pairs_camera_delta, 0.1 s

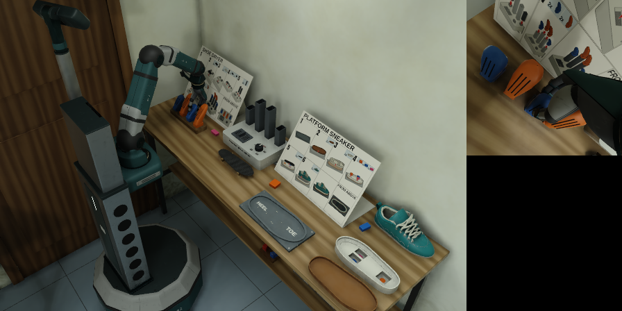R -202 -229 2247, -45 86 25, 64 12 76, 25, tips 15 26 124, 21 66 126, 4 66 125. Base. Camera 1370, -2 -76 -66

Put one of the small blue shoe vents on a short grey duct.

position x=-1 y=-24 z=-35 rotation rx=+0.1 ry=+4.0 rz=+3.4 grip=-15 thumb thumb_x=+1 thumb_y=+15 thumb_z=-4 index index_x=-1 index_y=-12 index_z=-3 middle middle_x=+0 middle_y=-5 middle_z=-2 | base forward=+0 left=+0 turn_left=+0.0
